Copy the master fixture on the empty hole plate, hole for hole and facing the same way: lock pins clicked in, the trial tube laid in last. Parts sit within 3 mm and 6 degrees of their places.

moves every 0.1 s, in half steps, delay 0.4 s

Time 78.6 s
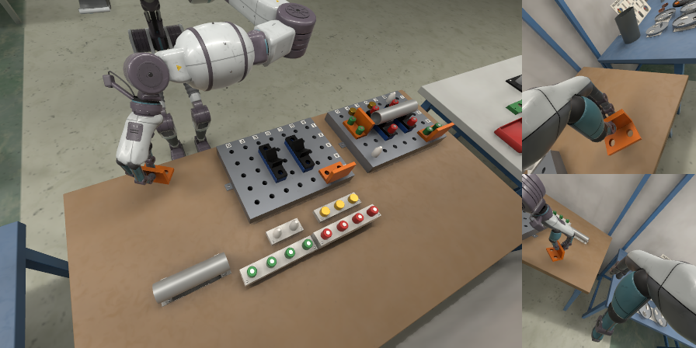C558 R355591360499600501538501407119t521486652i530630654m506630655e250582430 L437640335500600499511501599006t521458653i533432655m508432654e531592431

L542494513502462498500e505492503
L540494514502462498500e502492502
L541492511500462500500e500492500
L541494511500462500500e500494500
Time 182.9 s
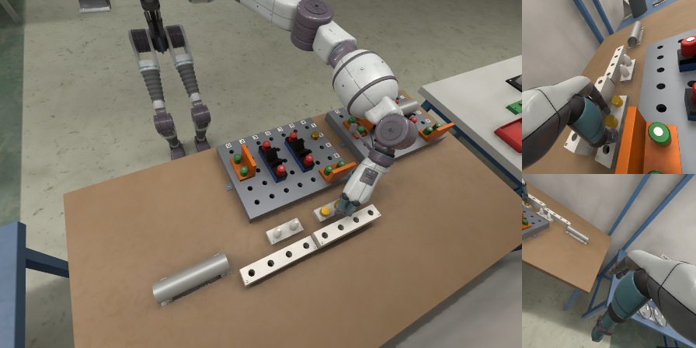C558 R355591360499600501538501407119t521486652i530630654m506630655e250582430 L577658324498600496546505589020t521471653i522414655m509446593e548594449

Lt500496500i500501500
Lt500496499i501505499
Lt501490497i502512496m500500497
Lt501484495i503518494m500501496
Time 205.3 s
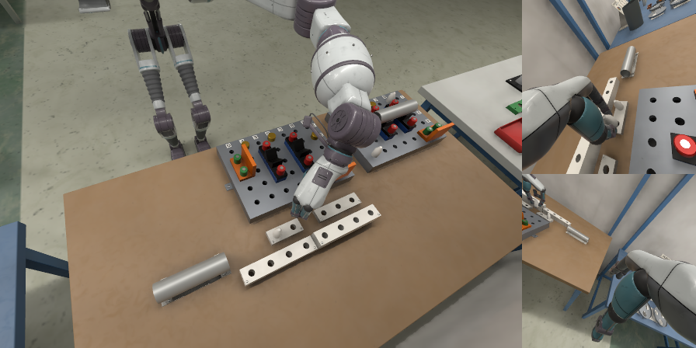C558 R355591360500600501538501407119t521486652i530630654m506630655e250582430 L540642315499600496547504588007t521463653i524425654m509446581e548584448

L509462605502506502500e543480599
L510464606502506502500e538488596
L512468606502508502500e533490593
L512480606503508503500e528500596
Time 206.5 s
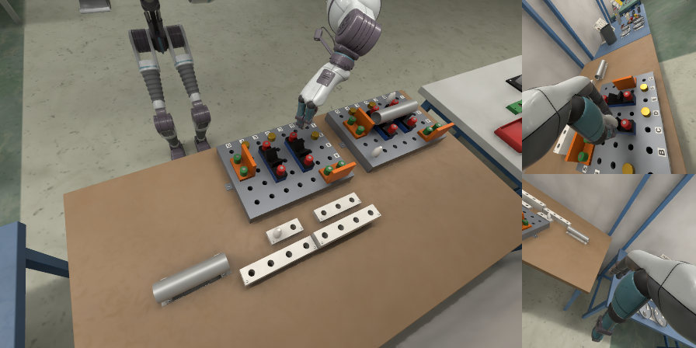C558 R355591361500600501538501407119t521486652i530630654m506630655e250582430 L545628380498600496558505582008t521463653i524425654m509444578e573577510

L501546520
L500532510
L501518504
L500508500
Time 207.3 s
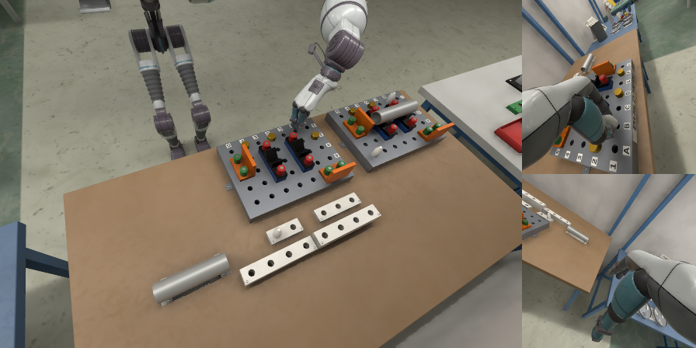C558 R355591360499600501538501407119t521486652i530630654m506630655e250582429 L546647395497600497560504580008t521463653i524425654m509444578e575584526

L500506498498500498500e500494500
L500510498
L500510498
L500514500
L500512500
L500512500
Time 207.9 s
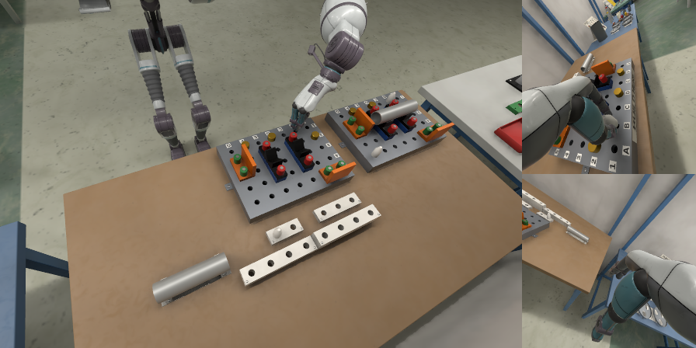C558 R355591360499600500538501407119t521486652i530630654m506630655e250582429 L546648394498600496560504580008t521463653i524425654m509444578e575584526

L500512500
L500510500
L500506500
hold
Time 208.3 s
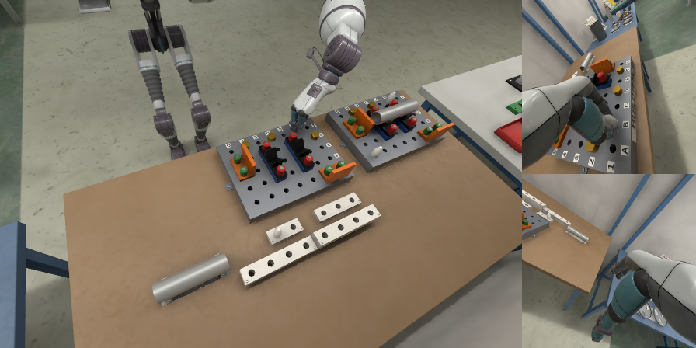C558 R355591360499600501538501407119t521486652i530630654m506630655e250582429 L546650394498600496560504580008t521463653i524425654m509444578e575584525

hold
Lt502490497i502509497
Lt500499500i500501500
Lt500501500i500499500
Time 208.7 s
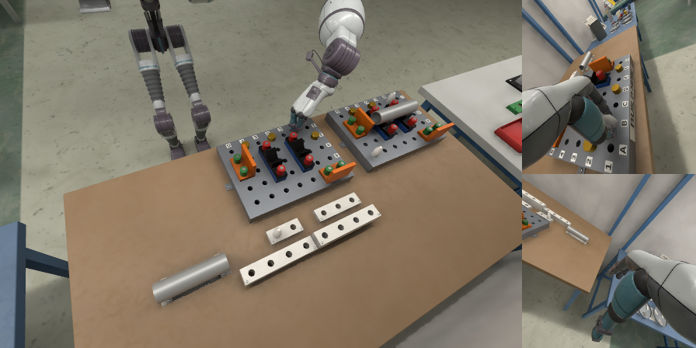C558 R355591360499600501538501407119t521486652i530630654m506630655e250582429 L546652394498600496560504580008t521463653i524425654m509444578e575585525

hold
L500502500t500501500
Lt500501500i500499500
Lt500505500i499496500
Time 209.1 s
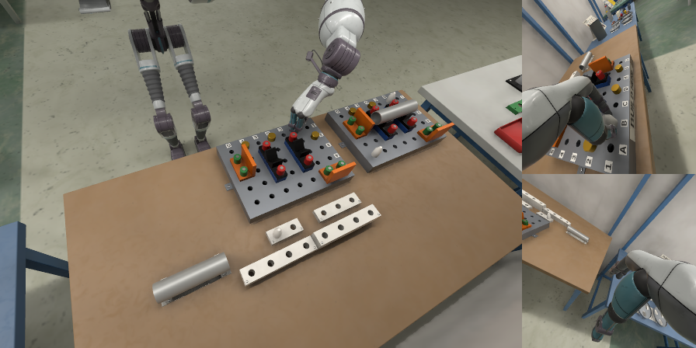C558 R355591360499600500538501407119t521486652i530630654m506630655e250582430 L546652394498600496560504580011t521465653i524423655m509444578e575585525

Lt500509500i498489500m500501506
Lt500507500m500501505
Lt500503500i499494500m500501510
Lt501499500m500501509
Lm500500507
L500494500t500499500
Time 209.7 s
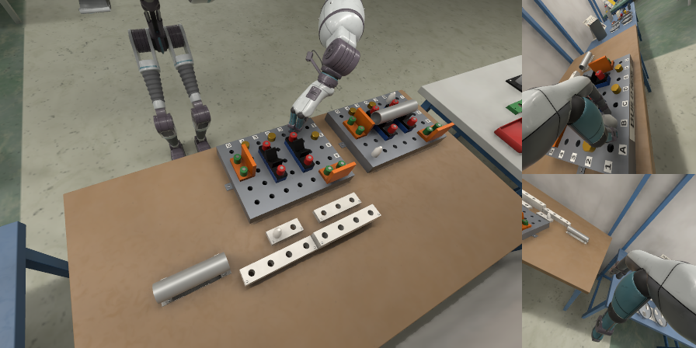C558 R355591360499600501538501407119t521486652i530630654m506630655e250582429 L546653394498600496560504580021t521471653i523416655m509445582e575585525

L500484500m500500502
L500466498
L499444496
L497428488500498500500e500476490
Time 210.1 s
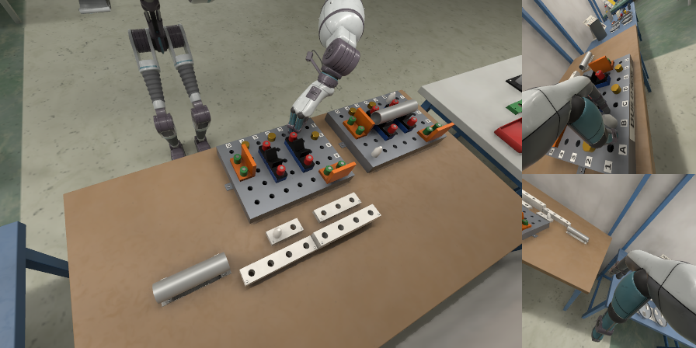C558 R355591360499600501538501407119t521486652i530630654m506630655e250582429 L546653394498600496560504580022t522472653i522412655m509446591e575585525

L494424473
L489434451500496500500
L484456428500492500500
L482474410502490500500
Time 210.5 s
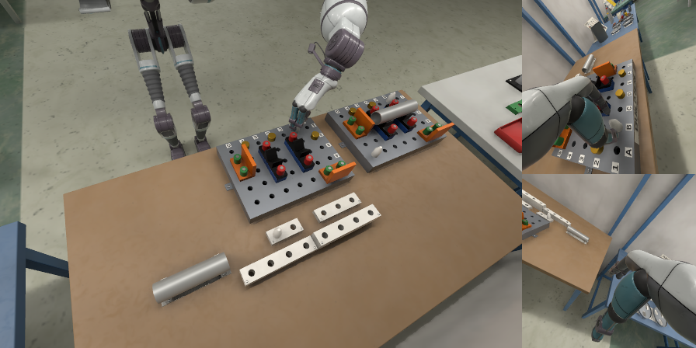C558 R355591360499600501538501407119t521486652i530630654m506630655e250582429 L546644394498600496560505580022t521472653i522412655m509446593e575584526

L479484400500490500500e489482404
L477490397500488500500e484478403
L477496397498488500500
L476502395498488498500
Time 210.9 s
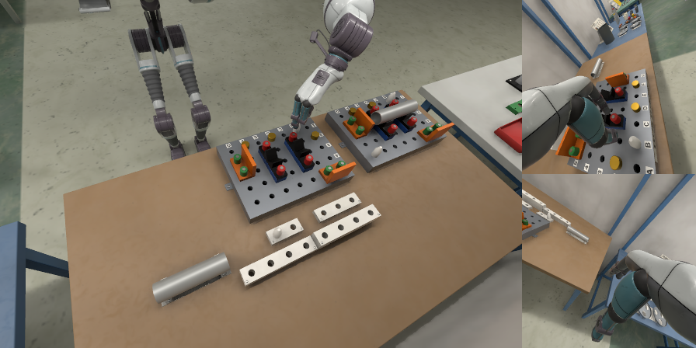C558 R355591361499600500538501407119t521486652i530630654m506630655e250582429 L544632382498600496557505582022t521472653i522412655m509446593e574579517

L476508395498488498500
L477514397498488498500e468496405
Re498496502 L479520396498490498500e462496406
L479520396498490498500e458500405
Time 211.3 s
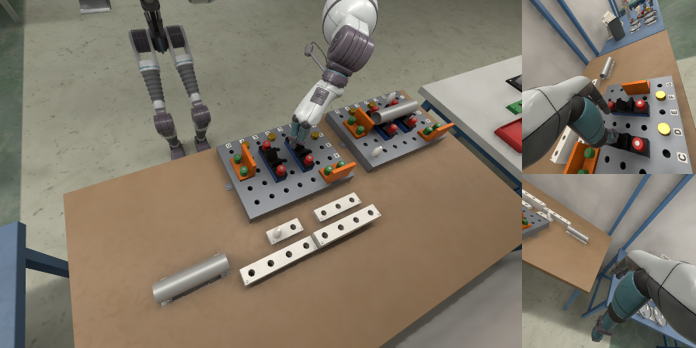C558 R355591360499600501538501407119t521486652i530630654m506630655e250583429 L539630361497600496550504586022t521472653i522412655m509446593e571576497

L477522397498488498500e455506408
Re498498502 L477528399498488498500e449510409
L477530399498488498500e445514410
L477528401498488498500e439510413
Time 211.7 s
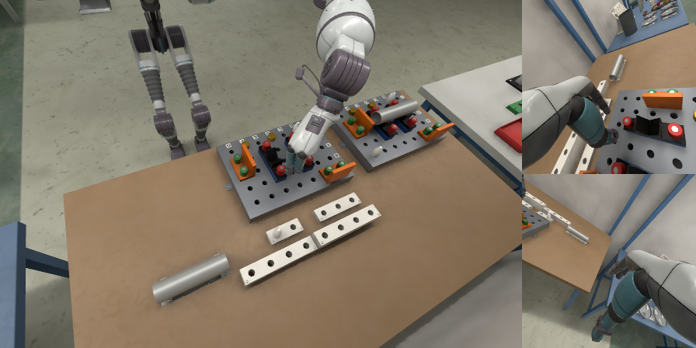C558 R355591360499600500538501407119t521486652i530630654m506630655e250583429 L535632339498600497543504590022t521472653i522412655m509446593e564575477

L479538408498490498500
L484540420498492498500
L488550437498492498500
L492556457498494498500
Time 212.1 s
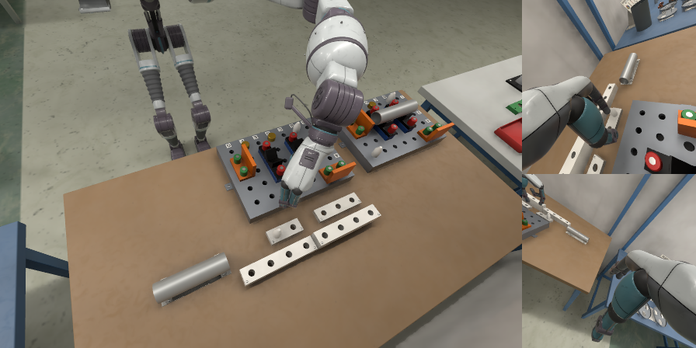C558 R355591360499600500538501407119t521486652i530630654m506630655e250582429 L530637317498600496536504593022t521472653i522412655m509446593e554577457

L498554480
L501550494e494522493
L502542502e500512498
L500532502e500512500
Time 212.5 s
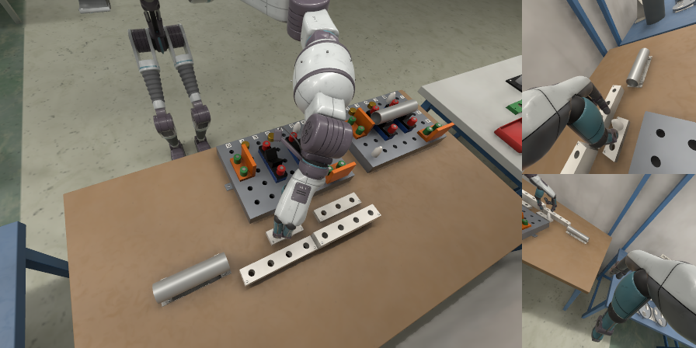C558 R355591360499600501538501407119t521486652i530630654m506630655e250582429 L527646302498600496530504595022t521472653i522412655m509446593e541583441

L500518500
L500512500
L500504500
hold
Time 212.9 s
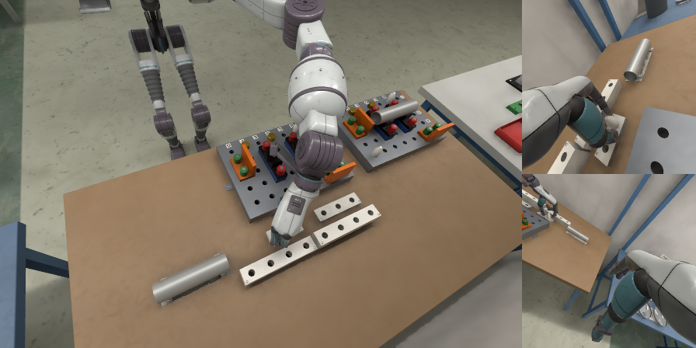C558 R355591360499600500538501407119t521486652i530630654m506630655e250582429 L527655300499600496530504595022t521472653i522412655m509446593e538588438

hold
hold
Lt500498500i500503500
Lt500496500i500505500
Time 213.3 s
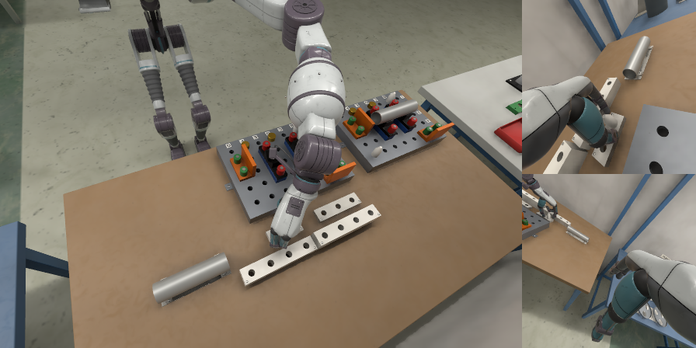C558 R355591360499600501538501407119t521486652i530630654m506630655e250582430 L527657300499600495530505595022t521472653i522412655m509446593e538589438

Li501505500
Lt500496500i501505500
Lt500497500i501505500
Lt500497500i500505500
Lt500497500i500505500
Lt500497500i500505500
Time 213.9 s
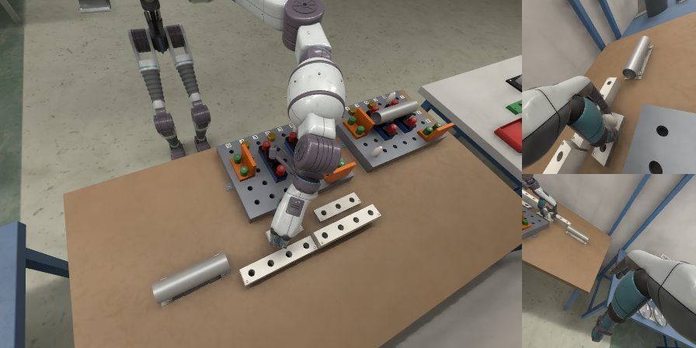C558 R355591360499600501538501407119t521486652i530630654m506630655e250582430 L527657300499600495530505595017t521468653i523416655m509446593e538589438

Lt500496500i500501500
Lt500495499i501506498m500500499
Lt501489497i502513496m500500496
Lt502483495i503519494
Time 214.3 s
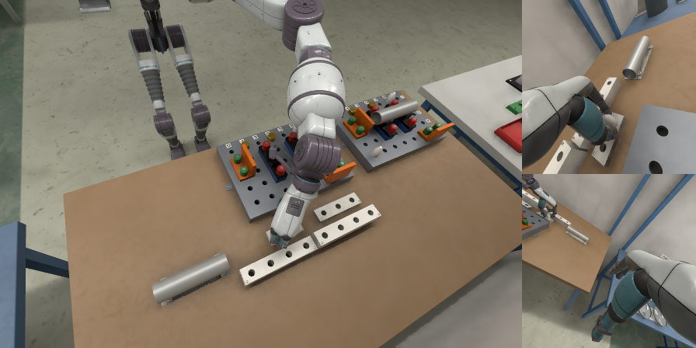C558 R355591360499600500538501407119t521486652i530630654m506630655e250582430 L527657300499600495530505595011t521465653i523422655m509446593e538589438

L500496500m500500496
L500488500t502482495i503518494m500500496
L500474500m500500496
L498458502m500500496
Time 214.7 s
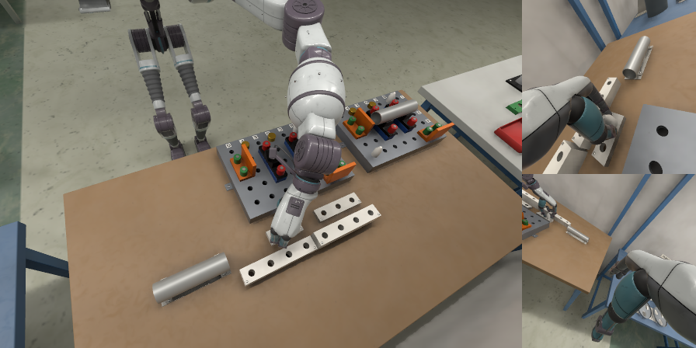C558 R355591360499600501538501407119t521486652i530630654m506630655e250582430 L527657300499600495530505595008t521463653i524424655m509446590e538589438

L492446512500496500500
L478442532500492500500m500500496e532448532
L465446553500488500500e544436548
Re500500498 L456456569500486500500m500500497e544430558
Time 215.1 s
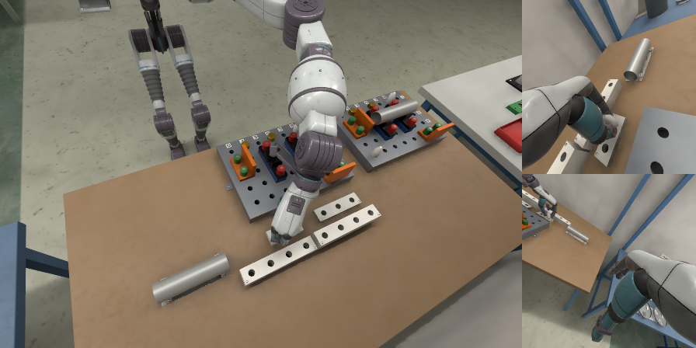C558 R355591360499600501538501407119t521486652i530630654m506630655e250582430 L527654300499600495530505595007t522463653i524425655m509446585e539588438

L453472572502484502500m500499497e537436555
L456492567502486502500
L465514553502488502500
L477528536
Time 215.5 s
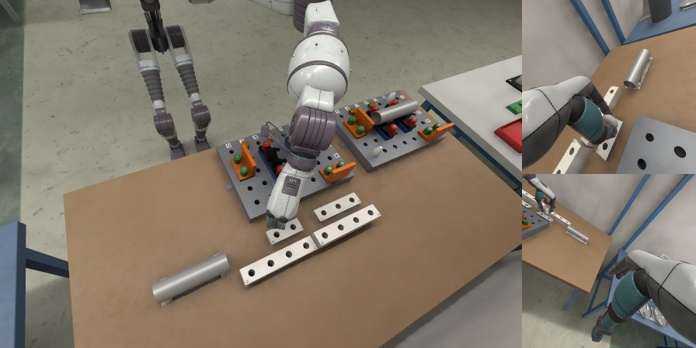C558 R355591360499600501538501407119t521486652i530630654m506630655e250583429 L522643308499600495523505597007t521463653i524425655m509446581e544578445

L488530519500496500500
L494524508
L498512500
L500506500502500502500e495496497
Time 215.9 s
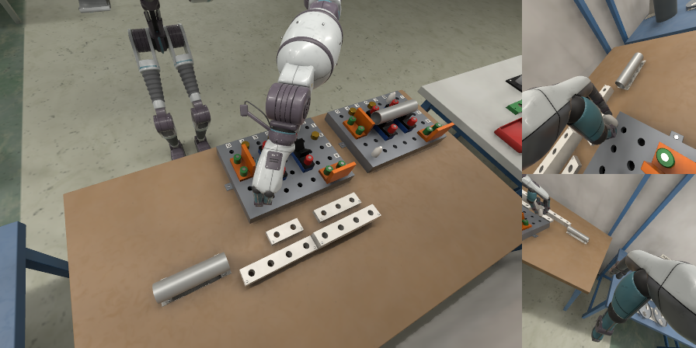C558 R355591361499600501538501407119t521486652i530630654m506630655e250582430 L513643321499600495514505599008t521463653i524425655m509445579e551568455

Le497496497
hold
hold
L500500500
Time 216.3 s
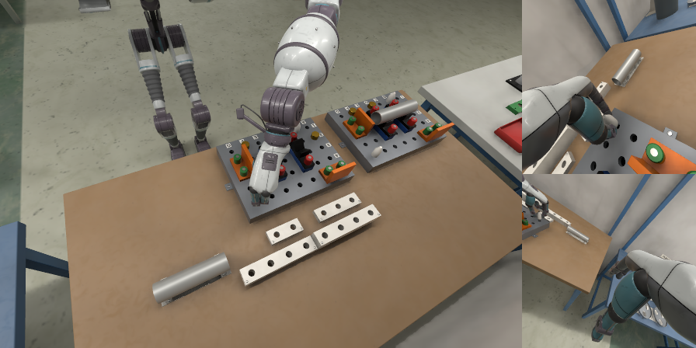C558 R355591360499600500538501407119t521486652i530630654m506630655e250582430 L512647322499600495513505599008t521463653i524425655m509445579e552569456

L502504498
L501508496500500498500
L499512496
L500512498
L500512500
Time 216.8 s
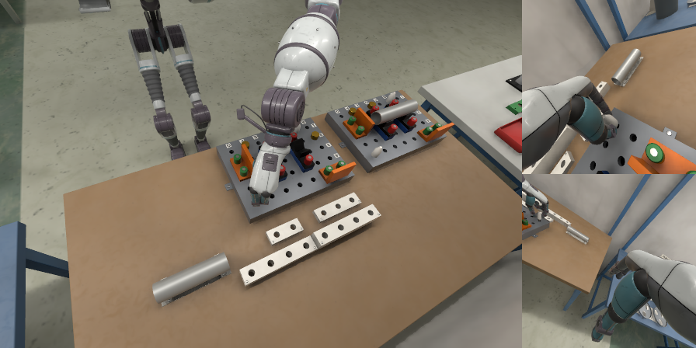C558 R355591360499600500538501407119t521486652i530630654m506630655e250582430 L512647323499600496513504599008t521463653i524425655m509445579e552569456

L500510502
L500512500
L500512500
L500508500
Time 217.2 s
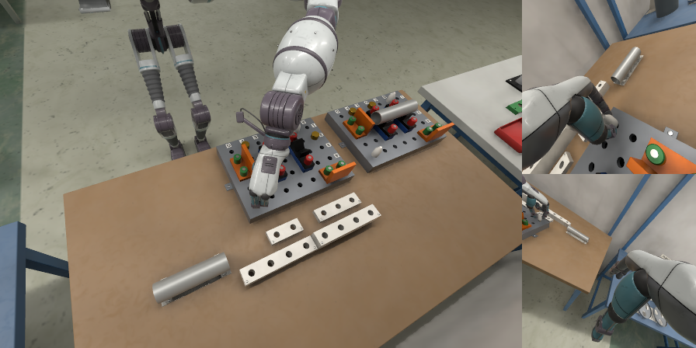C558 R355591360499600501538501407119t521486652i530630654m506630655e250582430 L512649322499600496513504599008t522463653i524425655m509445579e551570455

hold
L500502500
hold
Li503517495m500499500
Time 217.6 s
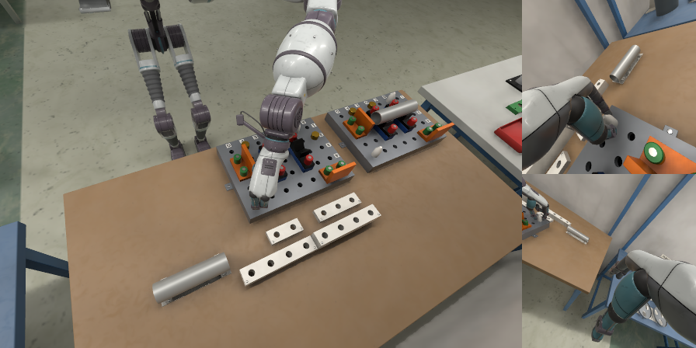C558 R355591360499600500538501407119t521486652i530630654m506630655e250582430 L512652322499600496513504599008t521463653i524425655m509445579e551571454

Lt501492498i501508498
Lt500501500i499500500m500501500
Li500499500m500501500
hold
Lt500501500i500499500
hold
Lt500505500i499494499m500500502
Lt500505500i499493499m500501507
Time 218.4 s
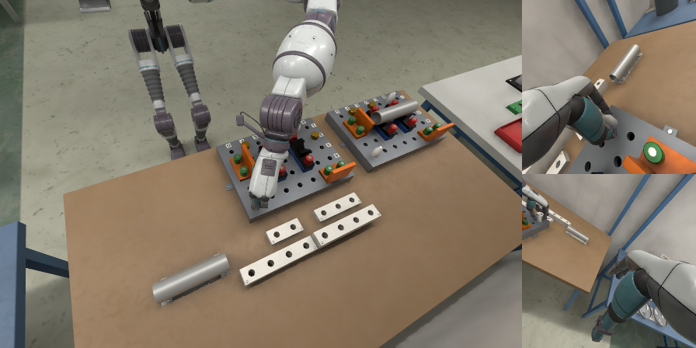C558 R355591360499600500538501407119t521486652i530630654m506630655e250582430 L512652322499600496513504599010t521465653i523423655m509445579e551571454

Li499494500m500500507
Lt501500500m499500508
L500494500t500499500m499500507
L500484500t500499500m500500503
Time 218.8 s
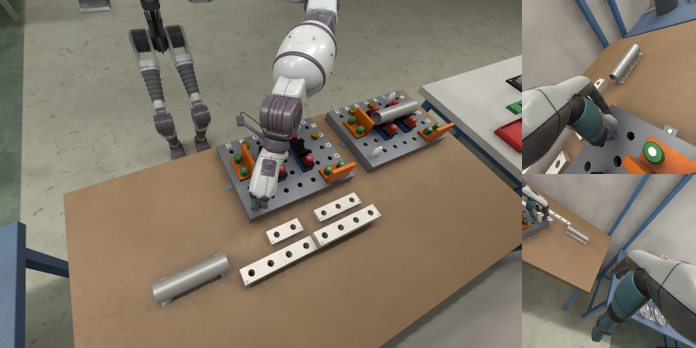C558 R355591360499600500538501407119t521486652i530630654m506630655e250582430 L512652322499600496513504599015t521468653i523419655m509445580e551571454

L500470500m500500503e503484503
L500458500m500500503e498478502
L500460500e499478504
L500472500
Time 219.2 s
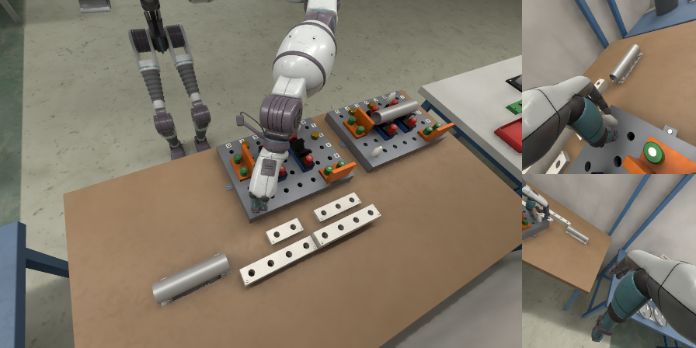C558 R355591360499600501538501407119t521486652i530630654m506630655e250582430 L512652322499600496513504599019t521469653i522415655m508446590e551571454

L500484500
hold
hold
hold
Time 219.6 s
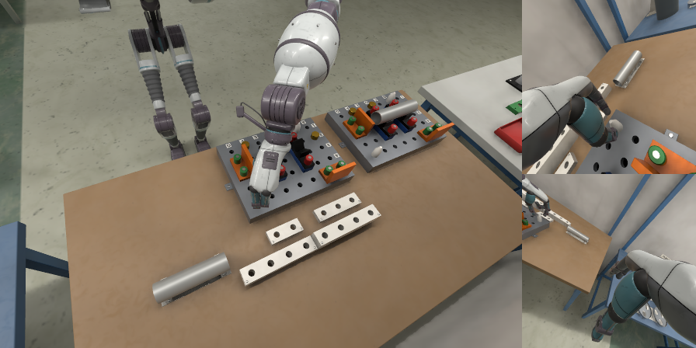C558 R355591360499600500538501407119t521486652i530630654m506630655e250582429 L512644322500600496513504599018t521469653i522415655m509446593e551568455

Lt500502501i500497501m500500502
Lt500512502i500486502m499498514
Lt500526502i503475502m498479544
Lt500533500i507467499m497444556
Lt500531497i510471497m499431542
Lt500520496i508482496m503447515
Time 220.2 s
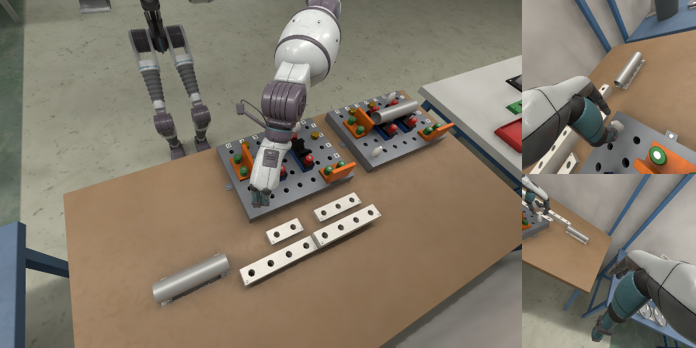C558 R355591360499600500538501407119t521486652i530630654m506630655e250582429 L512642322499600496513504599019t521470653i522414655m509446593e551567456

Lm503474501
hold
hold
hold
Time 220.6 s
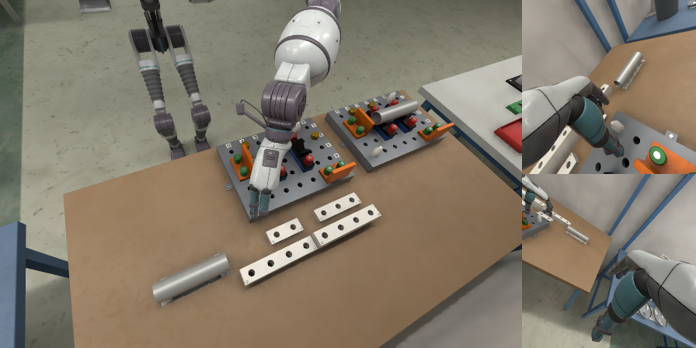C558 R355591360499600500538501407119t521486652i530630654m506630655e250582429 L512643322499600496513504599097t521504654i529378656m506396653e551567456

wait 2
L497492495t500491502i500508502m500504500
L491482488500496500500t500488502i500512502m500507500
L477470470500490500500t500486501i500513501m500510500
L463468453500484500500t500488500i500511500m500510500e458476452
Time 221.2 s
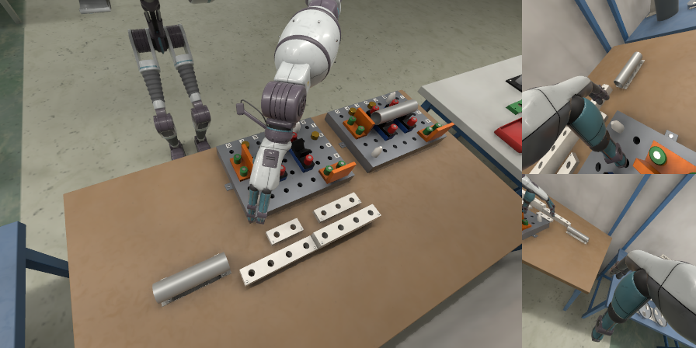C558 R355591360499600500538501407119t521486652i530630654m506630655e250582429 L512643322499600496513504599119t521514652i533370653m509370654e551567456

L448478434502480500500t500490500i500510500m500510500e437474432
L438494424502476500500t500491500i500510500m500511500e422480419
L432506417502472498500t500490500i500510500m500511500
L432512417500472498500t500497500i500503500m500511500
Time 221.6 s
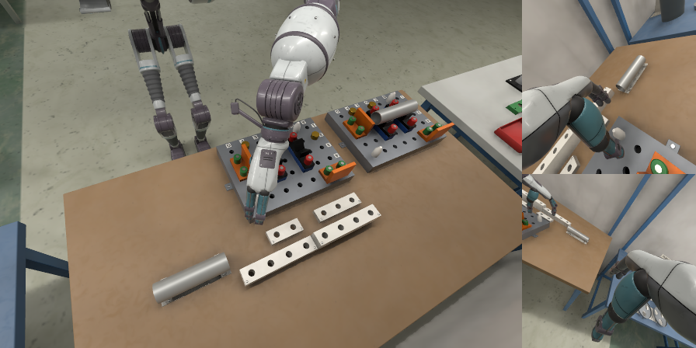C558 R355591361499600500538501407119t521486652i530630654m506630655e250582429 L509638318499600496508504600098t521500654i533384655m509379654e549565453

L432514417500472498500t500498500i500504500m500505500
L434518417500472498500t500498500m500505500e392516422
L434522417500472498500e382522422
L435526420500474498500t500501500i501500500m501500500e380534431
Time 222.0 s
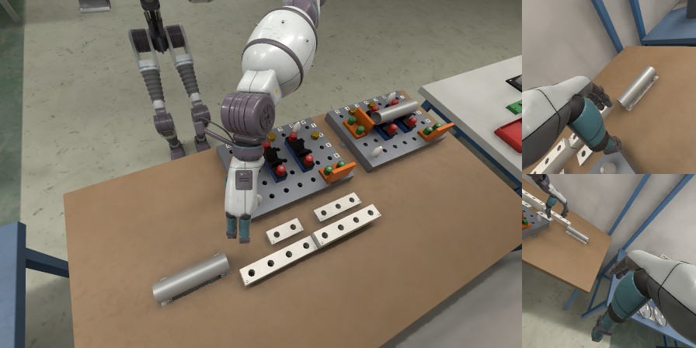C558 R355591360499600501538501407119t521486652i530630654m506630655e250582429 L496637302499600498490502599073t521488653i533397655m509393654e534562437

L440528427500476498500t500496500i500503500m500502500e382544441
L449532438498478498500t500499500i500501500m500501500e387550446
L463534453498484498500t500498500e409552461
L476532468498490498500e437552473
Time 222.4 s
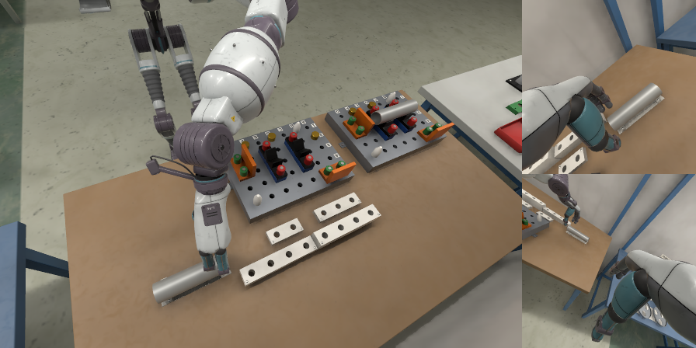C558 R355591360499600501538501407119t521486652i530630654m506630655e250582429 L483641285499600499471501596067t521486653i533399655m509399654e512566421

L490528484498494498500e469540489
L497524495e491528496
hold
L500504500
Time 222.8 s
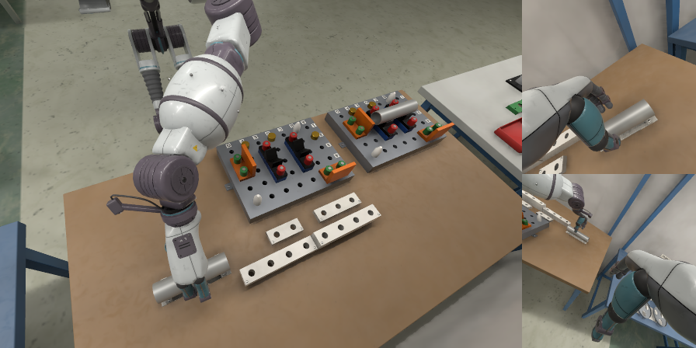C558 R355591360499600501538501407119t521486652i530630654m506630655e250583429 L473647273499600500458500591064t521485654i534401655m509399654e489576409

hold
hold
L500510500
L498522500
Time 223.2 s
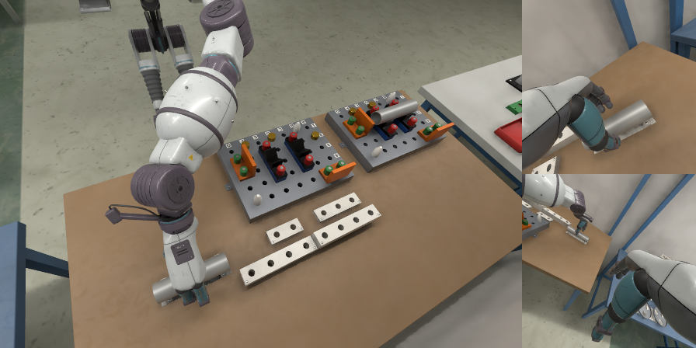C558 R355591360499600500538501407119t521486652i530630654m506630655e250582429 L473651271499600499456501590064t521485654i534400655m509399654e485583408

L498530500e500530498
L500532500e500538498
L500528500e500530500
L500516500500502498500e500520498
hold
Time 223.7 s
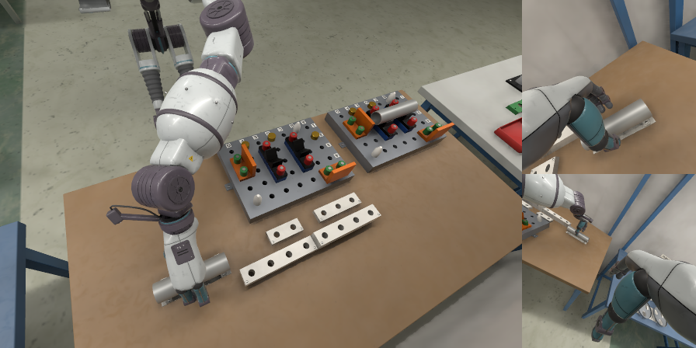C558 R355591360499600500538501407119t521486652i530630654m506630655e250582430 L472653271500600499456501590064t521485654i534400655m509399654e485584408

L500500500500500500500
hold
hold
Lt500499500i500502500m500502500
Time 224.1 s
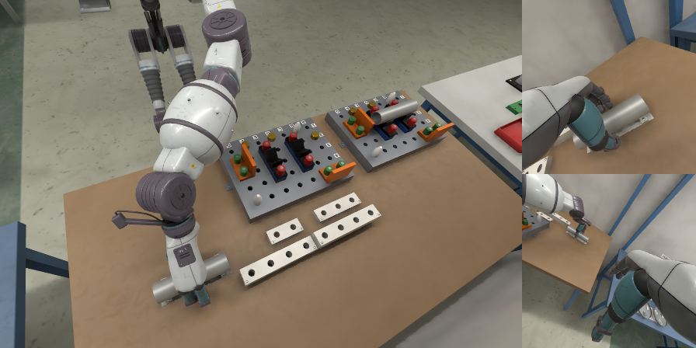C558 R355591360499600501538501407119t521486652i530630654m506630655e250582430 L472658271500600499457501590064t521485654i534400655m509399654e485590408

Lt500496500i500505500m500505500
hold
Lt500496500i500506500m500505500
Lt500496500i500506500m500505500
Lt500496500i500506500m500505500
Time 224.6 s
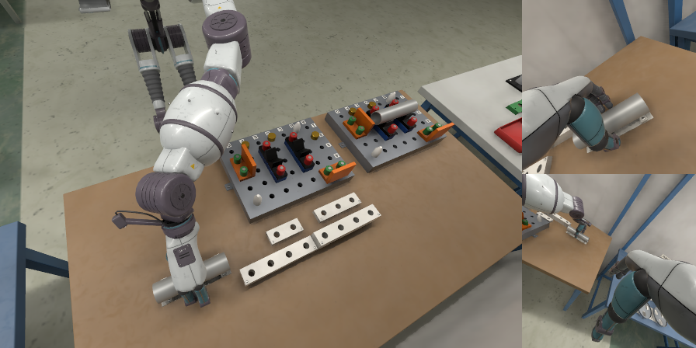C558 R355591360499600500538501407119t521486652i530630654m506630655e250582430 L472658271500600499457501590064t521484654i534401655m509400654e485590408

Lt500496500i500506500m500505500
Lt500495500i500501500m500505500
Lt500495500m500505500
Lt500495499i500505499m500502499
